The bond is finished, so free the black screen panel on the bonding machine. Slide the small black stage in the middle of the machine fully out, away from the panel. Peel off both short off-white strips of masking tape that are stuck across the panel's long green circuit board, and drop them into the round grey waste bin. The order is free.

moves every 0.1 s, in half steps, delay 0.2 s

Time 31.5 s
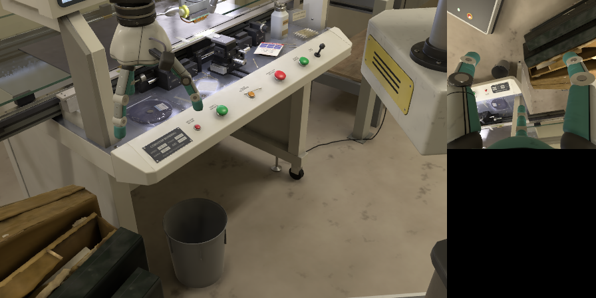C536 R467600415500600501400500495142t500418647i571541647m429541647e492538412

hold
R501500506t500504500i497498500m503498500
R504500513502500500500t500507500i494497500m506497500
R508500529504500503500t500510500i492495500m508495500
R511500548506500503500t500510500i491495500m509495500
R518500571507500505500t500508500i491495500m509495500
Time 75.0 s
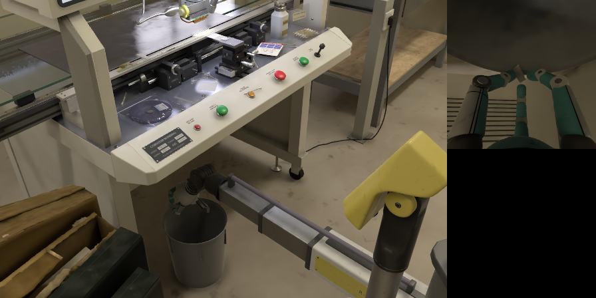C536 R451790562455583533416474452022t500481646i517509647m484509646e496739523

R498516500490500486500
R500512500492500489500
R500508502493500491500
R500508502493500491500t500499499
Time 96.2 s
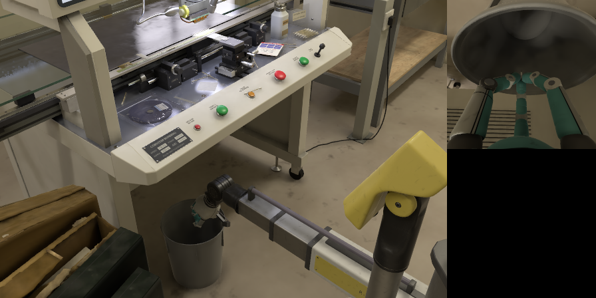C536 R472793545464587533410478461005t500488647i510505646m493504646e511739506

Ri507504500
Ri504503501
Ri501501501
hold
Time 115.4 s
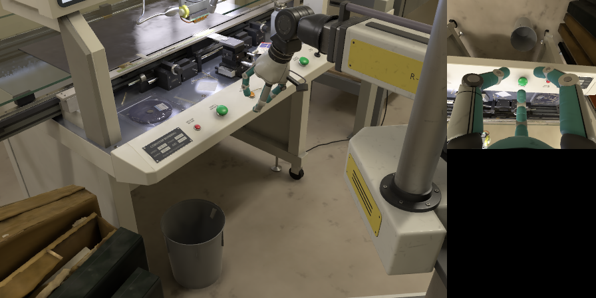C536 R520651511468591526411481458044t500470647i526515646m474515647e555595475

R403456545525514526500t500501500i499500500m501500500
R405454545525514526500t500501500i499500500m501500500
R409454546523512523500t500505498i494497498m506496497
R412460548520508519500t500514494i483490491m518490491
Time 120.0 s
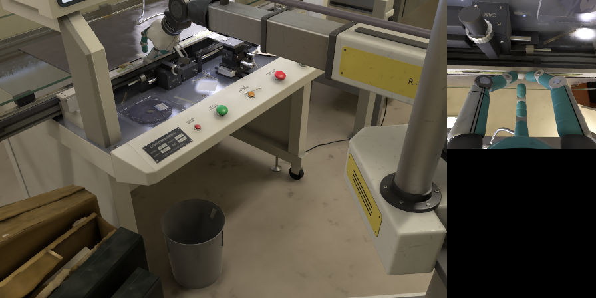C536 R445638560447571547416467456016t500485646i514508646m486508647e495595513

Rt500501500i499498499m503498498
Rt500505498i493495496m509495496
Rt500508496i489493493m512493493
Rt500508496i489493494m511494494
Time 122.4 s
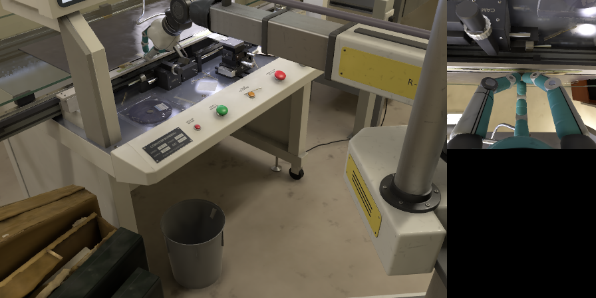C536 R444637560445568549417465456004t500490646i509505646m491505646e496595512

R502498498502500500500i496498500m504498500
Rt500504500i496498500m504498500
Rt500503499i498499499m502499499
Rt500505497i495497497m505497497
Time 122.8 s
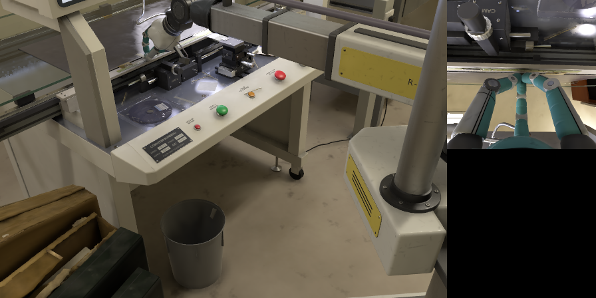C536 R445637560445567549417465455001t500493647i508505647m493505647e496595512

hold
hold
R502498498500500502500
R505498497
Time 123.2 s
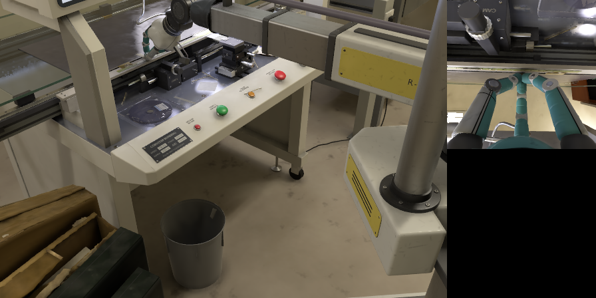C536 R445636560445567550417466455000t500493647i507504647m493504647e496595511

R507498493
R507498493502500500500
R509496493
R507496493
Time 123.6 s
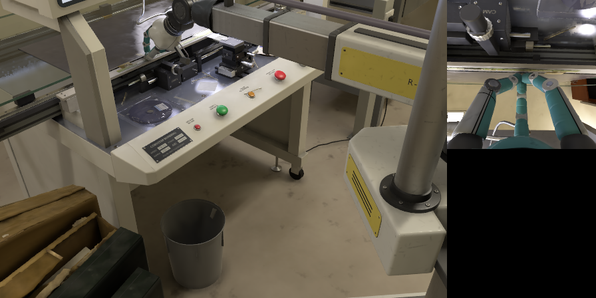C536 R445636559445567549418465455000t500493647i507504647m493504647e497595511

R507498495
R503498496500500500500
hold
hold
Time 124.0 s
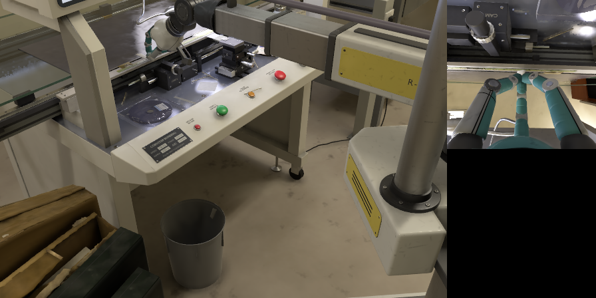C536 R447636557444566550418465455000t500493647i507504647m493504647e499595509

hold
Rt500503499i497498498m503498498
Rt500497499i502501499m498501499
Rt500490500i508504500m492504500
Rt500488500i510505500m490505500
hold
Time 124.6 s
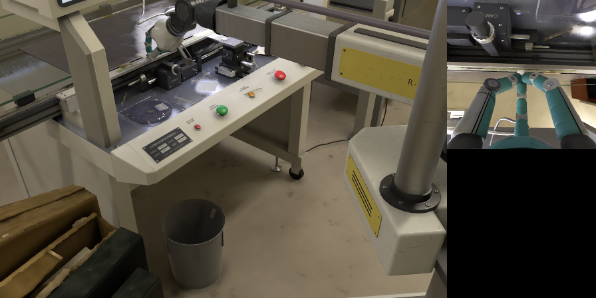C536 R447636557444566550418465455002t500491647i508505646m492505646e499595509

hold
hold
hold
hold
hold
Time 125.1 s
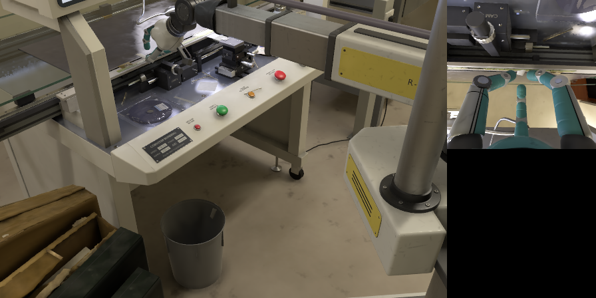C536 R447636557444566550418465455023t500481647i517510647m483510647e499595509

R497500504
R495500507
R490502511
R488502510498500500500
R486506512496500497500
R488508510497500495500
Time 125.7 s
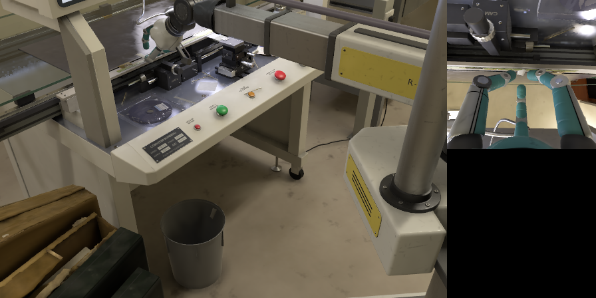C536 R446636558444566550418465455023t500481647i517510647m483510647e498595510

R491508509497500495500
R495508503497500495500
hold
R500506500498500498500
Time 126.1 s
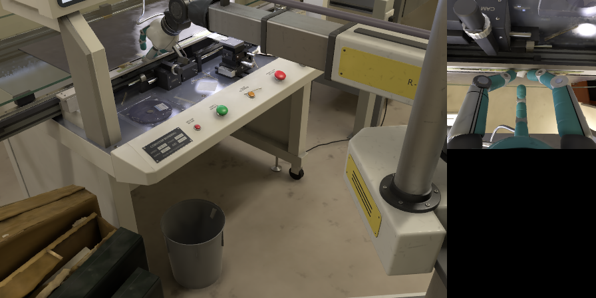C536 R444637561446569549417466456023t500481647i517510647m483510647e495595513

hold
Rt500497501
R498504498498500500500
Rt500496501
Ri502498501
Rt500501501i499497501m503498500
Rt500502501i498497500m504498500
Rt500502501i497497500m504498500
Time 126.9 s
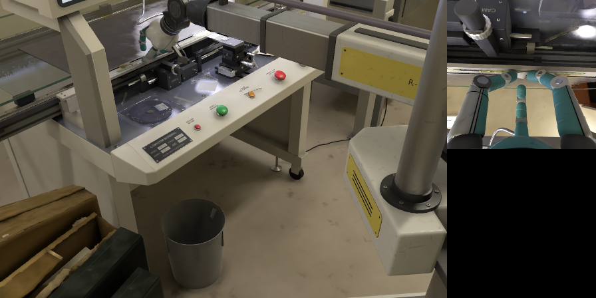C536 R444638561447570548416467456021t500483645i515510646m483510647e494595514

Rt500502501i497497500m505498500
Rt500502501m504497500
Rt500503501i497497500m504498500
Rt500502499i496497498m505497497
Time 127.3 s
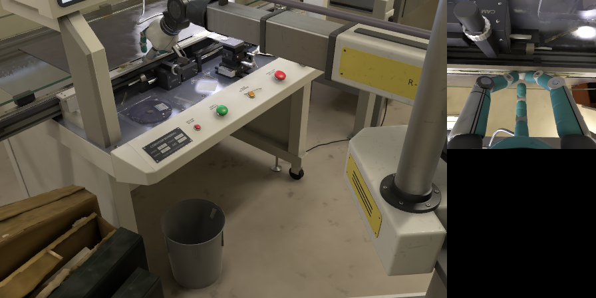C536 R444638561447570548416467456012t500487645i512508646m487508647e494595514

Rt500506497i490494495m510494494
Rt500507496i489493493m511494493
Rt500505498i493494496m505497497
Rt500502499i496496498m501500500
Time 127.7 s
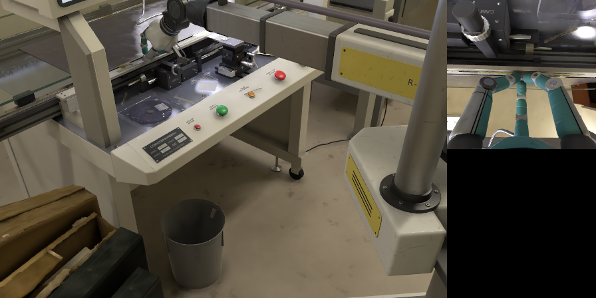C536 R443638560447570548416467456003t500490645i508507646m494504644e494595514

hold
hold
hold
hold
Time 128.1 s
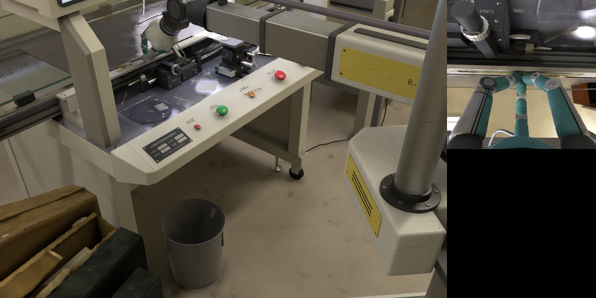C536 R443638560447570547416467456002t500490645i508506646m495503644e494595514

R504500503i497496498
hold
Rt500503499i496496497
Rt500504498i495495496m503499498
Rt500505498i494494496m504498498
Ri493493495m505497497
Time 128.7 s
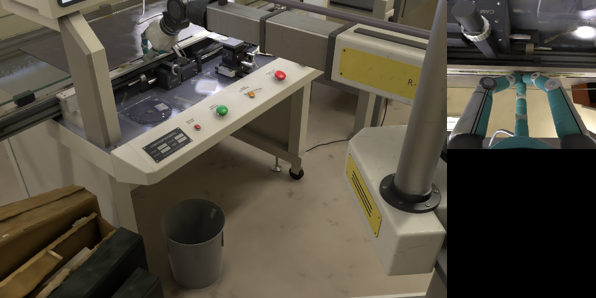C536 R443638561447570547417467456002t500490645i508507646m495503644e494595514

Rt500506497i491492494m506496496
R502496500
R502494500502500502500
R502494500503500505500m505497497
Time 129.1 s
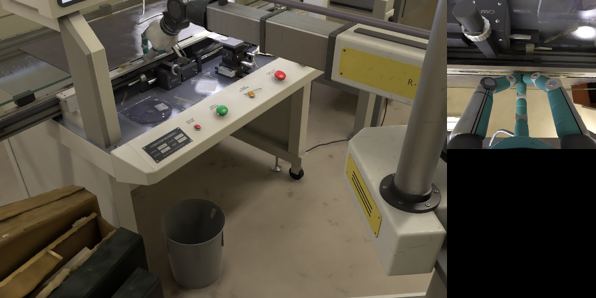C536 R444638561447570547416467456001t500491645i508507646m496503644e494595514

R502494500503500505500t500504498i494494496m504498498
R500494500504500503500t500502499i498496498m501500500
Rt500501500i499497499m499501501
hold
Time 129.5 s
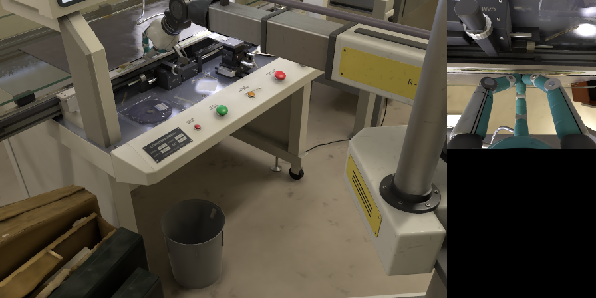C536 R444637561446569549417466456000t500490646i507506645m495502643e495595513

Rt500501499
Ri499498499
hold
hold
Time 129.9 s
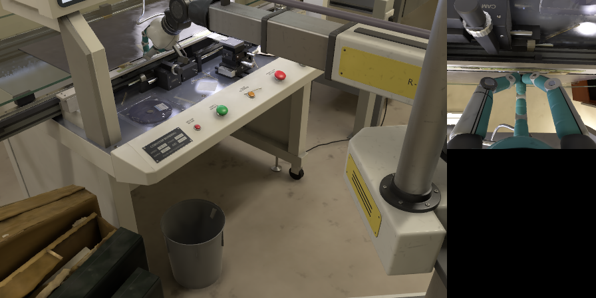C536 R444637561445568549417466456002t500489646i507505645m494503645e495595513

Rt500502499i498498498m501500499
R498498500i497498498m502500499
R498498498t500503499
Ri497497498
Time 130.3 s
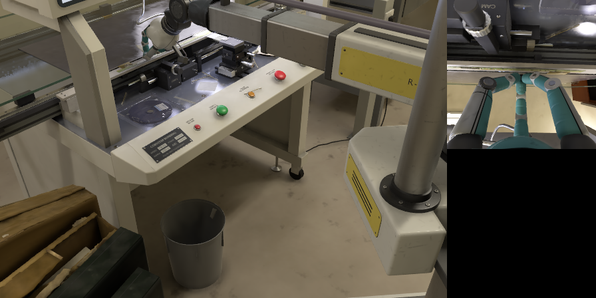C536 R444637561445568549417466455002t500489646i508505645m494503644e495595513

R500500500500500500500m502499499
hold
R500500500
Rt500502499i498497499m501500500
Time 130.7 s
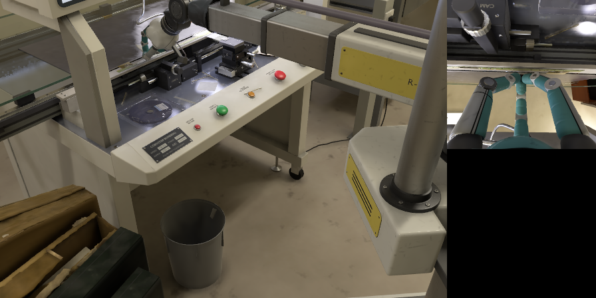C536 R443637561445568549417466455002t500490646i507506645m494503644e495595513

R502498498t500501499i499498499m500501500
R502498498502500502500
R502498498
hold
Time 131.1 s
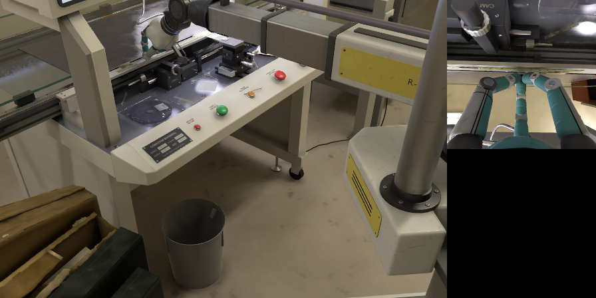C536 R443637561445568549417466455002t500489646i507505645m494503644e495595513

hold
R502498498
R505498495
R512496490
